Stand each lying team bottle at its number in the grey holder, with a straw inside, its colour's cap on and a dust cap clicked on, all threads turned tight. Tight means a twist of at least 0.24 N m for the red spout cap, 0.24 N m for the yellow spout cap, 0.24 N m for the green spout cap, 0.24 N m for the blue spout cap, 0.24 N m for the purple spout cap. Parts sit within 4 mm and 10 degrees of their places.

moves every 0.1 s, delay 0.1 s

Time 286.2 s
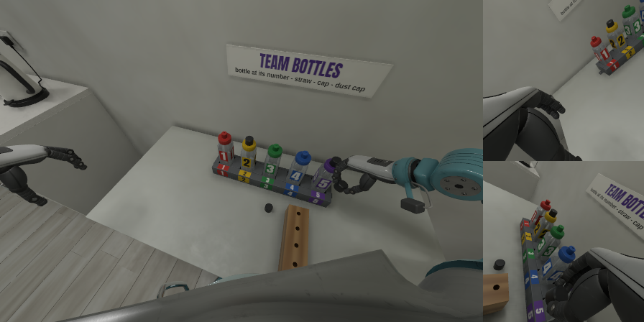C551 R567603314492600500455496589023t515526624i521564625m504564625e632549239 L390585298500600500474501403085t515503624i521403625m504403625e364541206

R469483542500502493500t500513497i500493498m500494498
R473485544500501495500
R477488543
R480491539
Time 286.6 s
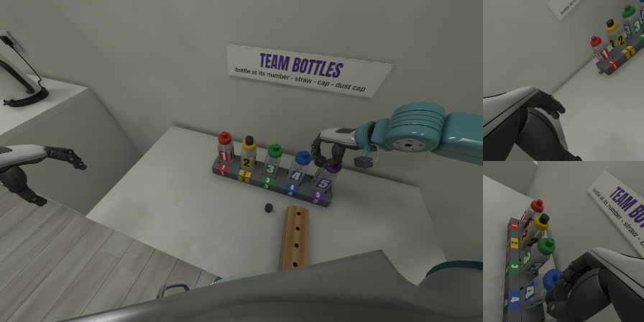C551 R555597332500600500456500590023t515526624i521564625m504564625e627538270 L390585298500600500474501403085t515503624i521403625m504403625e364541206

R486498527500500500500t501516496i499492497m500493497
R492505514t500514497i499493498
R498505505t500513497m501494498
R500502501
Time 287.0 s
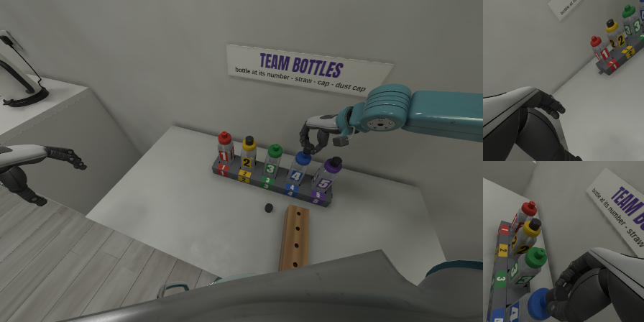C551 R551597340500600499456501590023t515525624i521564625m504563625e622535279 L390585298500600500474501403085t515503624i521403625m504403625e364541206

hold
hold
R499501501502500498500
R498503501504500495500
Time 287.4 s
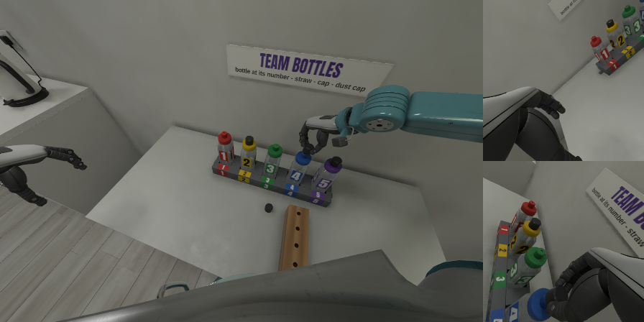C551 R551597340500600500456500590023t515525624i521564625m504564626e623535279 L390585298500600501474501403085t515503624i521403625m504403625e364541206

R498506500
R500508500
R501510500
R500512500e499499503
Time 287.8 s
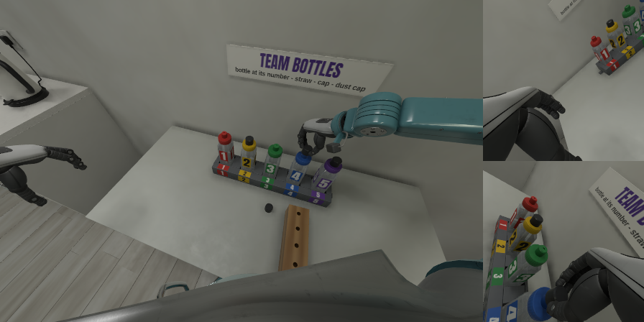C551 R551601340504600503456499590023t515525624i521564625m504564626e621536281 L390585298500600501474501403085t515503624i521403625m504403625e364541206

R500512500
R500508500
R500505500
hold
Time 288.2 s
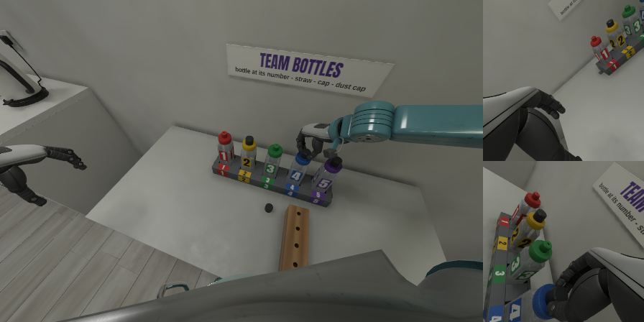C551 R551604340504600503456499590023t515525624i521564625m504564626e621536282 L390584298500600501474501403085t515503624i521403625m504403625e364541206

hold
Rt500510498i500495499m500495498
R500500500t500504499i500498499m500498499
R501499500499500501500t500499500i500501500m500501500
R501498500t500499500i500501500m500501500
R501492499499500503500t500498500i500502500m500502500
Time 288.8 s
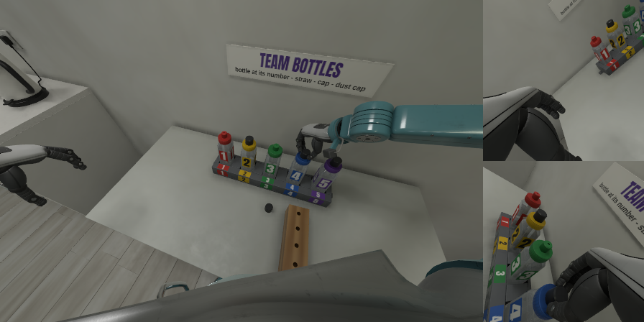C551 R551604340504600502456499590026t515524625i521565625m504565626e621536281 L390584298500600501474501403085t515503624i521403625m504403625e364541206

R501487498498500504500t500498500i500503500m500503500
R503487494t500495500i500507500m500508500
R505491490
R506496488t500498500
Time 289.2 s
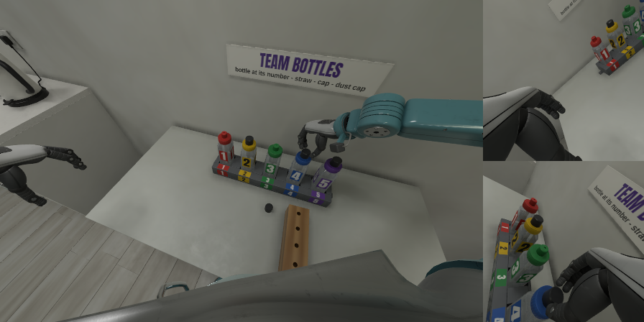C551 R552600339500600501456499590032t515522625i521568625m504569626e623535278 L390584298500600501474501403085t515503624i521403625m504403625e364541206

R506502488i500502500
R504510492t500501500
R502516496
R501519498
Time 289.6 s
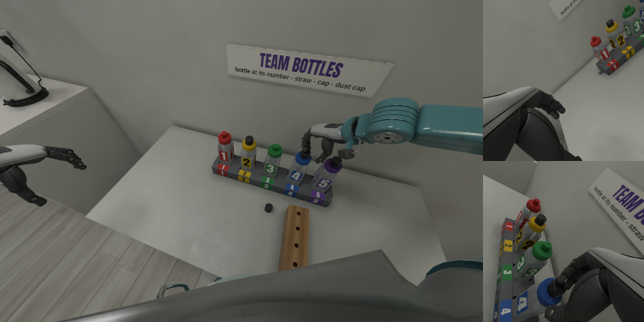C551 R554600335500600501456499590038t515519625i521573625m504573625e625537274 L390584298500600501474501403085t515503624i521403625m504403625e364541206

R502522498
R502522497496500499500i500503501
R503519497i500504502m500504502
R501501502499500500500i500505503
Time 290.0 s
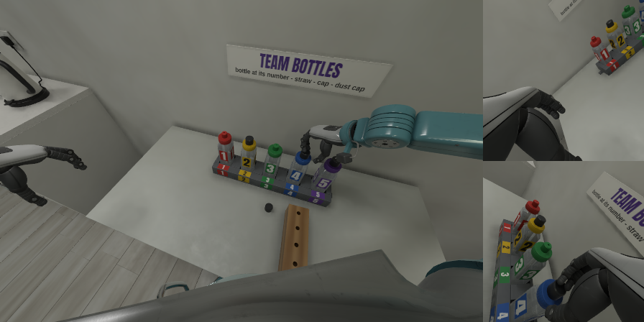C551 R553601336498600505456495589035t515520625i521570624m504570624e626538274 L390585298500600501474501403085t515503624i521403625m504403625e364541207

Ri501506503m500505503
hold
Ri500504500m500501500
R500504500
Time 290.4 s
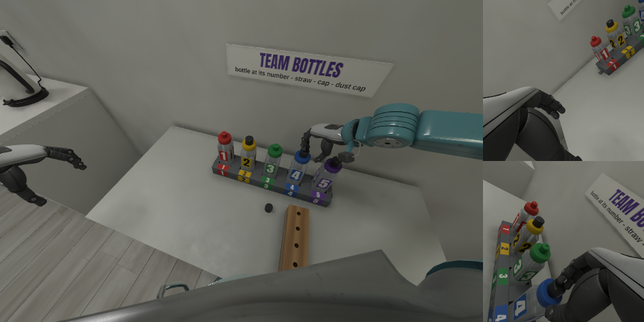C551 R553600336497600506456494589039t515520625i521574626m504574626e626538273 L390584298500600501474501403085t515503624i521403625m504403625e364541206

R500503501497500498500
R499499502494500497500m500499500
R497499506494500497500
R494501512i500502500
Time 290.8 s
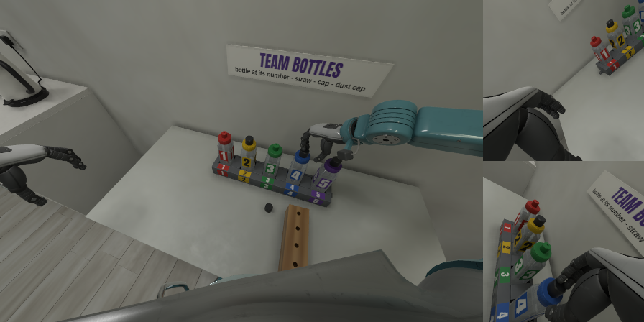C551 R553600336499600502456498590040t515520625i521575626m504575626e625537275 L390584298500600501474501403085t515503624i521403625m504403625e364541206

R494505511499500499500i500499500
R497511506
R500513502i500499500
R502513500
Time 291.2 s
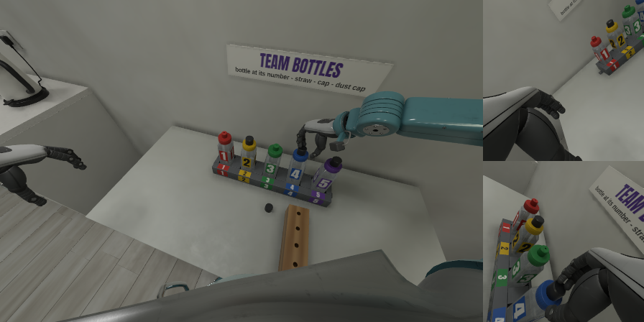C551 R551600340500600500455500589037t515520625i521573625m504572625e622536280 L390584298500600501474501403085t515503624i521403625m504403625e364541206

R502513500
Rm500504502
Ri500503501m500505502
R503516498t500505500i500497501m500498502
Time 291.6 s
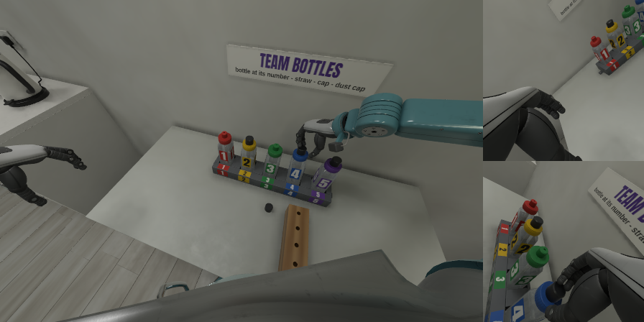C551 R551600341500600502455498589035t515520625i521571625m504570624e622536280 L390584298500600501474501403085t515503624i521403625m504403625e364541206

R505522498495501498500t500506500
R506526497t500506500i500497501m500497501
Rt500505500i500499501m500498502
Rt500505500i500502503m500500503
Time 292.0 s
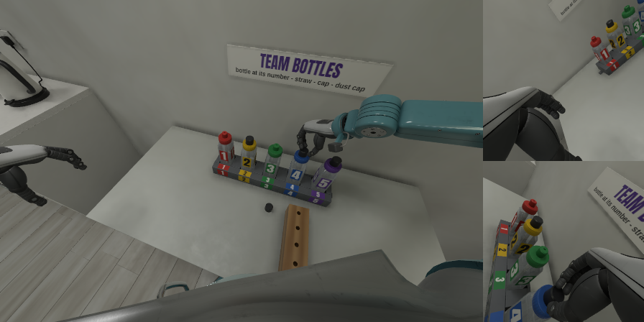C551 R551601341499600501456498590016t515527625i521557621m504558621e622537281 L390585298500600501474501403085t515503624i521403625m504403625e364541207

R500500504500500500500t500499500i500513505m500511505
Ri501518506m500517506
Ri501517503m500515503
Ri500503500m500511502
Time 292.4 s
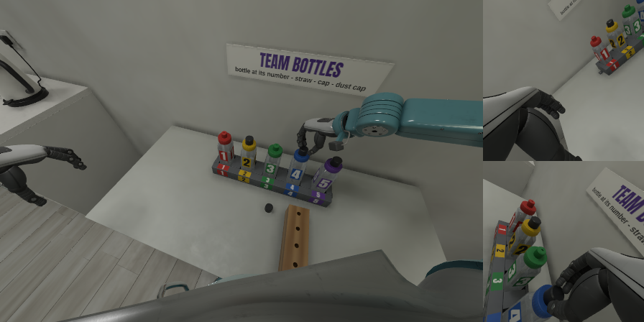C551 R551600341499600502456497590028t515526625i521571626m504567625e622536279 L390584298500600500474501403085t515503624i521403625m504403625e364541206

Ri500497499m499509502
hold
Ri500496499m499505502
R501503499t500494500i500503500m500511502
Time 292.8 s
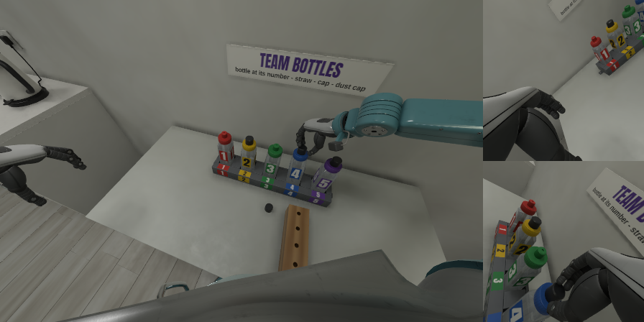C551 R551600341499600502456497590030t515525625i521571626m504571625e622536280 L390584298500600501474501403085t515503624i521403625m504403625e364541206

R502501497497500499500t500493500i500505500m500513502
R502499497i499506500m500513502
R501498497498500499500i500503500m500509501
R501496498m500499500
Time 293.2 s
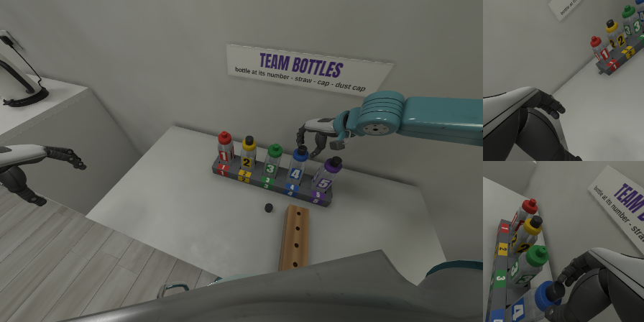C551 R551600340500600500456500590046t515519625i521576626m504584627e622536279 L390584298500600500474501403085t515503624i521403625m504403625e364541206

R501497498i500499500m500493499
Rm500492499
R500500500
R500500500
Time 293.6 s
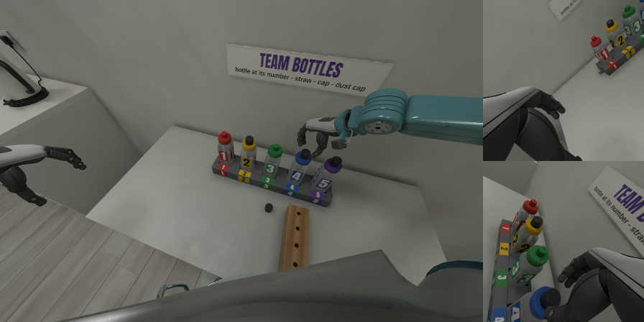C551 R551599339500600499456501590042t515518625i521575626m504576626e623536279 L390584298500600501474501403085t515503624i521403625m504403625e364541206

hold
hold
hold
hold
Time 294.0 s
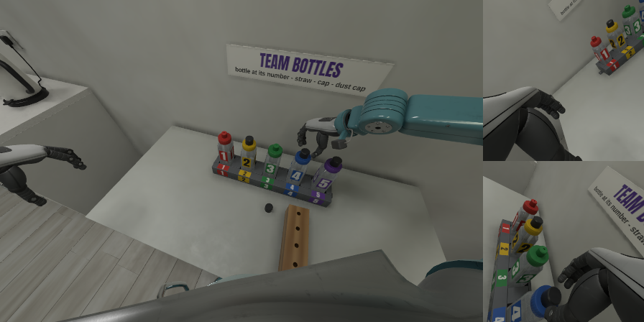C551 R551599339500600499456501590042t515518625i521575626m504576626e623536279 L390584298500600501474501403085t515503624i521403625m504403625e364541206

hold
hold
hold
hold
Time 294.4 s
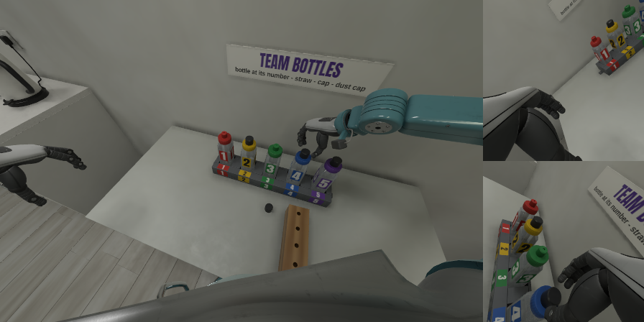C551 R551599339500600499456501590042t515518625i521575626m504576626e623536279 L390584298500600501474501403085t515503624i521403625m504403625e364541206

hold
hold
hold
hold
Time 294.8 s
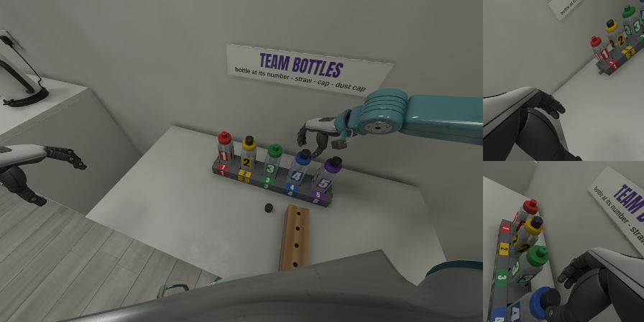C551 R551599339500600499456501590042t515518625i521575626m504576626e623536279 L390584298500600501474501403085t515503624i521403625m504403625e364541206

hold
hold
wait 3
R500503501t500501500i500498500m500499500
R500507501501500500500t500507499i500494499m500497499
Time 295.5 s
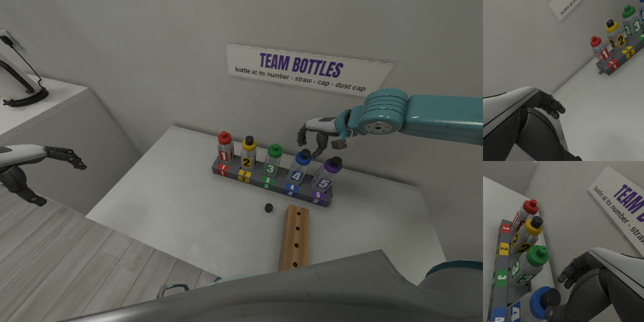C551 R551599340500600499456501590042t515519625i521575626m504576626e622536279 L390584298500600501474501403085t515503624i521403625m504403625e364541206

R500509501t500503499i500497499m500498499
R500508500t500501500i500501500m500499500
Rt500498500i500502500
hold
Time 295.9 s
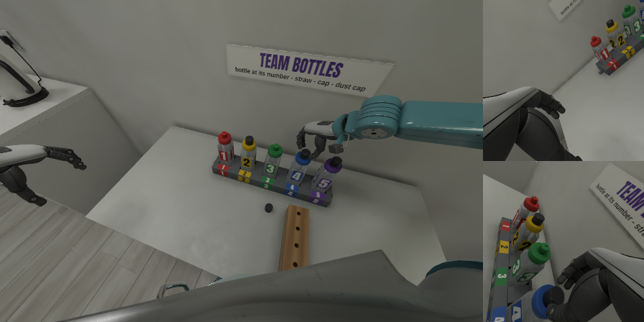C551 R551602340500600500456500590036t515522624i521573625m504574625e622537279 L390584298500600501474501403085t515503624i521403625m504403625e364541206

Rt500499500
hold
R500501500t500502501i500498501m500497500
R499503500t500504501i500496501m500495500
R499505500t500505500i500496500m500495500
R500504500t500506500i500493500m500495500
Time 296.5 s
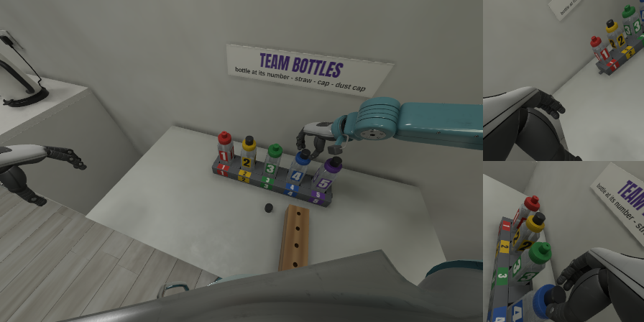C551 R551603340500600500456500590031t515524625i521570626m504570625e622537280 L390584298500600501474501403085t515503624i521403625m504403625e364541206

Rt500506500i500493500m500495500
Rt500505500i500494500m500495500
Rt500502499i500498499m500499499
R500500500t501509497i500494498m500498499
R500498500t501517495i500490497m500496498
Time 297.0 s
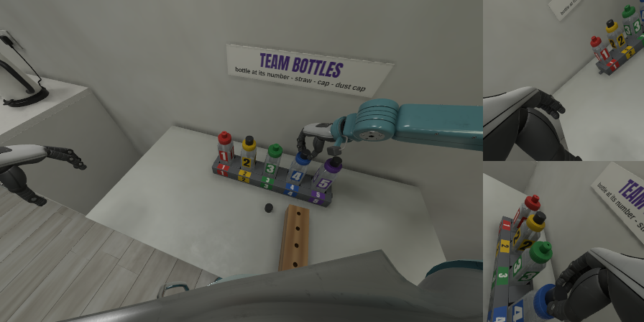C551 R551604340500600500456500590025t515526625i521566626m504566625e622537280 L390584298500600501474501403085t515503624i521403625m504403625e364541206

R500495500t502520494i499487496m500494498
hold
hold
Rm501494498
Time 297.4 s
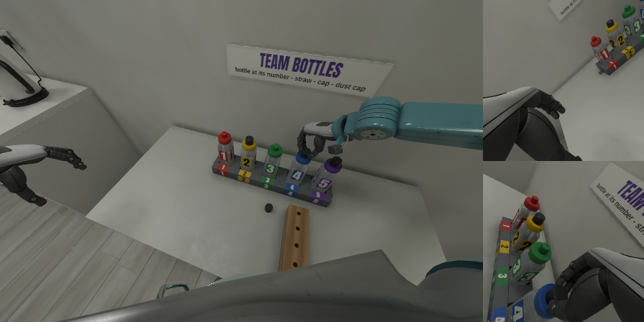C551 R551603340500600500456500590023t515528624i521565626m504566625e622537280 L390584298500600501474501403085t515503624i521403625m504403625e364541206

hold
Rt501514496i500490497m500495498
R500502500t500505499i500497499m500498499
R500504500t500499500i500501500m500501500
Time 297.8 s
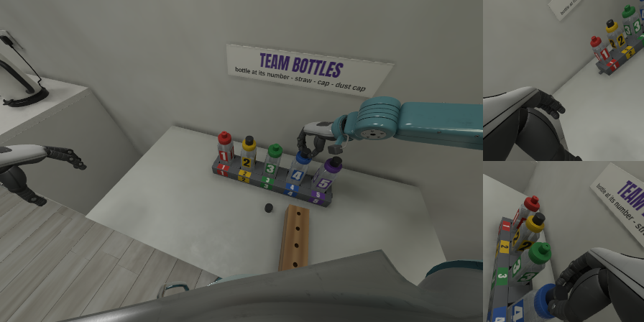C551 R551603340500600500456500590023t515527624i521565626m504566625e622537280 L390584298500600501474501403085t515503624i521403625m504403625e364541206

Rt500499500i499501500
R500499500t500498500i500502500m500502500
R501487501t500498500i500502500m500503500
R505476502t500495500i500507500m500506500
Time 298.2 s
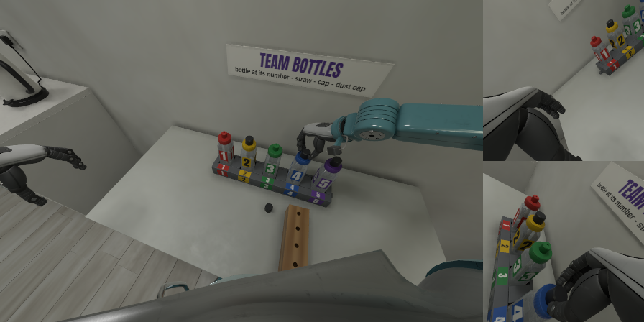C551 R551601340500600500456500590028t515525624i521568626m504569625e622537279 L390584298500600500474501403085t515503624i521403625m504403625e364541206

R516474506499500500500t500490500i500511500m500510500
R529479511498499500500
R540490515497497500500
R546500516496496500500
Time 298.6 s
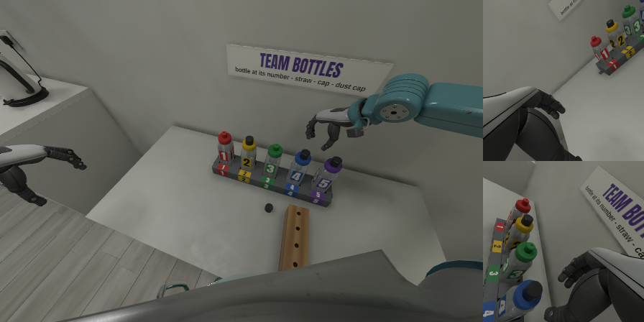C551 R563593344500600498454502589047t515516624i521579626m504578625e626537273 L390584298500600501474501403085t515503624i521403625m504403625e364541206

R549509514496495500500
R548516511497494500500
R542525508498494500500
R534534505499495499500
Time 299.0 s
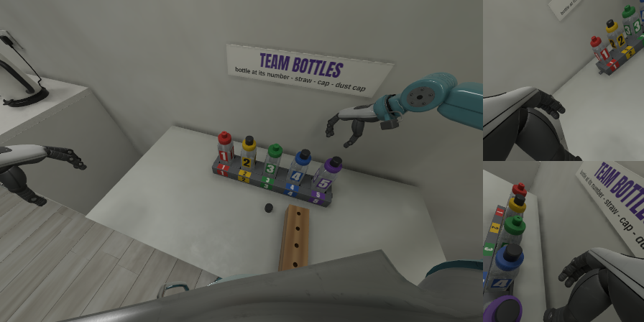C551 R582600349500600492447506585049t515515624i521579626m504579625e627539269 L390584298500600501474501403085t515503624i521403625m504403625e364541206

R525542504500494499500e499502506
R519547503501494499500e496502510
R514549502503494500500
R509552500504494500500
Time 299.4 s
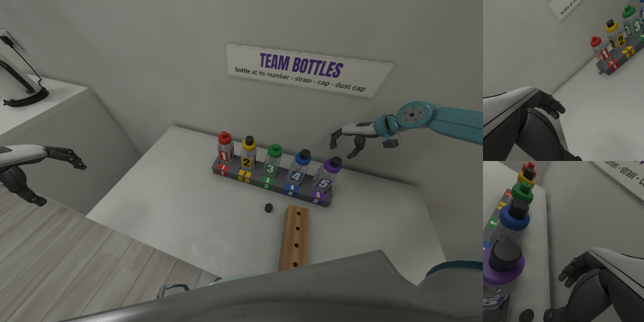C551 R591619350500600494440505580049t515515624i521579626m504579625e626541273 L390584298500600500474501403085t515503624i521403625m504403625e364541206

R506553500505494500500
R503551500505495501500
R502542500
R501531499502499500500
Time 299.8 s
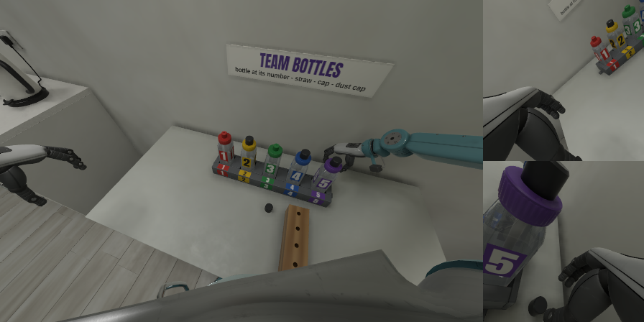C551 R593640350500600499435500576049t515515624i521579626m504579625e622549279 L390584298500600500474501403085t515503624i521403625m504403625e364541206

R500517499
hold
R499500500
hold
hold
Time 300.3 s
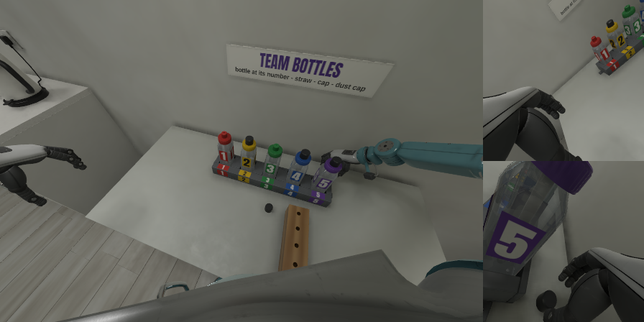C551 R593645350500600500434500576049t515515624i521579626m504579625e621551280 L390584298500600501474501403085t515503624i521403625m504403625e364541206

hold
R500508500t500502500i500499500m500499500
R500515499t501507499i500496499m500498499
R500517499t500502500i500497500m500498500
R500514499t500504500i500497500m500498500
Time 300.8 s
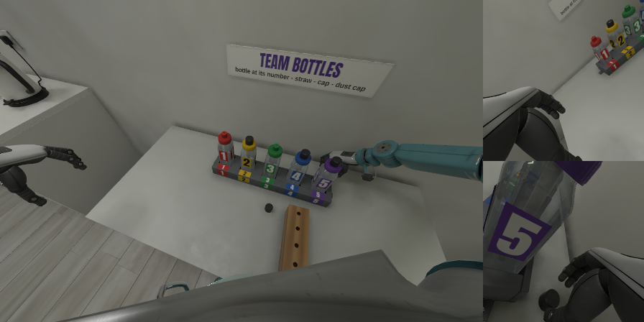C551 R593649350500600500434500576043t515519624i521577625m504578625e620554281 L390584298500600500474501403085t515503624i521403625m504403625e364541206

R500508499t500510499i500493499m500496500
R500503500t500501500i500498500m500499500
Rt500497500i500502500
R500500500499500500500t500494501
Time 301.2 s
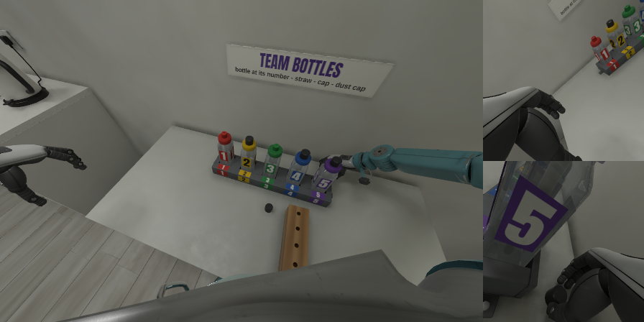C551 R593652350500600500434500576035t515523624i521572625m504575625e619556281 L390584298500600501474501403085t515503624i521403625m504403625e364541206

Ri500502500
hold
Rt500503500i500498500m500497500
R500502500501499500500t500506500i500495500m500495500
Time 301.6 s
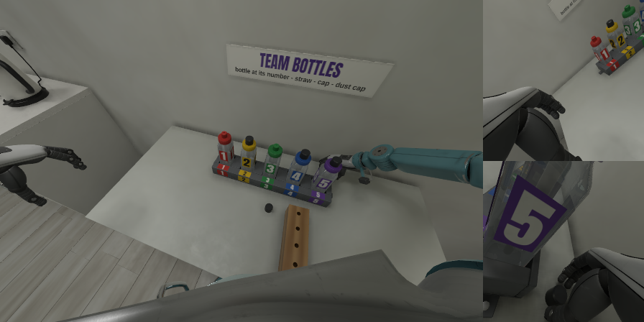C551 R593652350500600499434500576042t515519625i521575625m504576625e619556281 L390584298500600501474501403085t515503624i521403625m504403625e364541206

R500503500
Rt500505500i500495500m500495500
Rt500504500i500496500m500495500
Rt500504500i500496500m500495500
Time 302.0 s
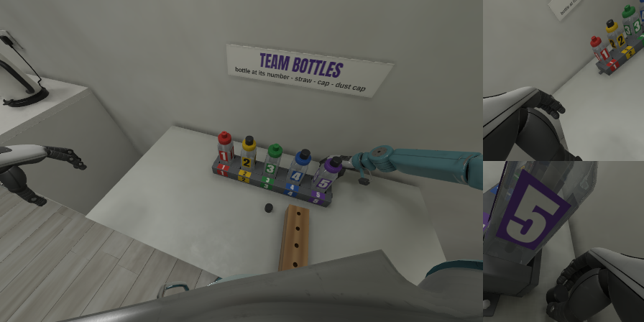C551 R593652350500600500434500575028t515526625i521569625m504569625e619557281 L390584298500600501474501403085t515503624i521403625m504403625e364541206

Rt500504500i500495500m500495500
Rt499500500i500495500m501500500
Rt500504499i500499500m500499500
R500499500t501512497i500496499m500497499
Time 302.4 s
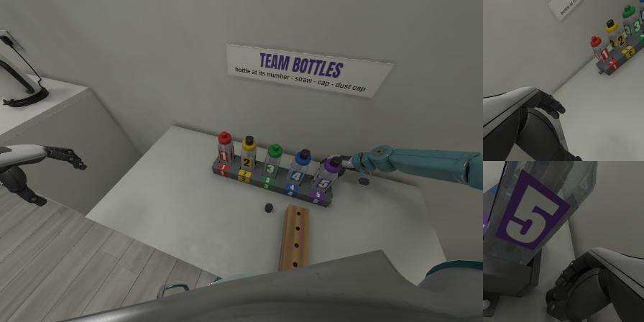C551 R593652350500600500434500575026t515525625i521566626m504567626e619557281 L390584298500600501474501403085t515503624i521403625m504403625e364541206

R500492500t502519495i499492497m500494498
R499482500t502519494i499489496m500493497
R497470500i499488496m500492497
R496464500499500499500
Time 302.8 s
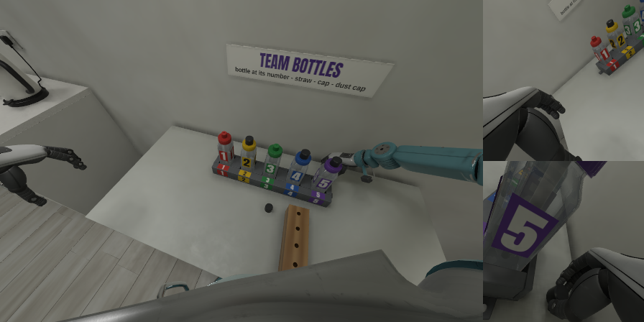C551 R592645350500600500434500575022t516529624i521566625m503566625e621552280 L390584298500600500474501403085t515503624i521403625m504403625e364541206

R497475500t501518495
hold
R500500500
hold
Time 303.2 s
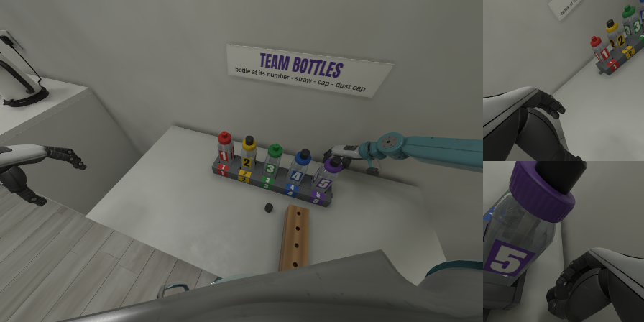C551 R592639350501600499434501575022t515529624i521566625m503566625e623548278 L390584298500600500474501403085t515503624i521403625m504403625e364541206

R499497500
R492479502499499500500
R485461503499498499500
R478455504498498498500
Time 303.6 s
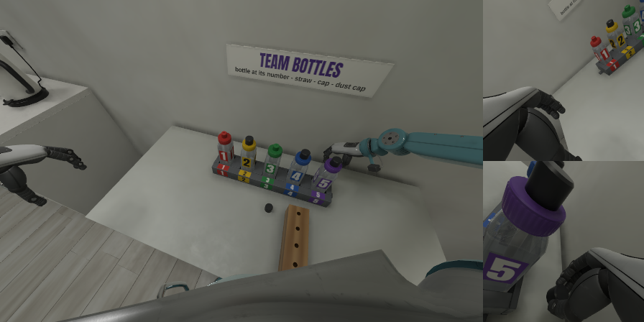C551 R589630351501600499433502574022t515529624i521566625m503566625e624545276 L390584298500600500474501403085t515503624i521403625m504403625e364541206

R473456505
R469459507
R466462506499500500500
R463465505
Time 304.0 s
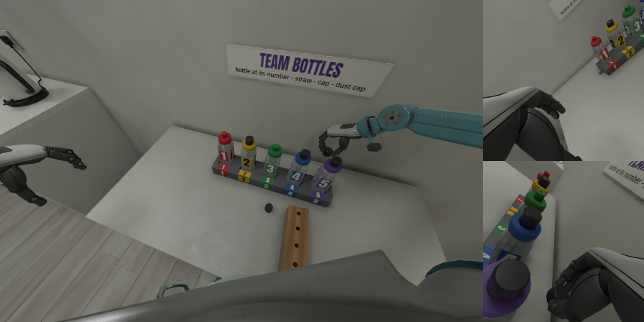C551 R576612353503600497432504573022t515529624i521566625m503566625e623540278 L390584298500600500474501403085t515503624i521403625m504403625e364541206

R460467503
R458469501e491486515
R457472498
R455476495501500501500
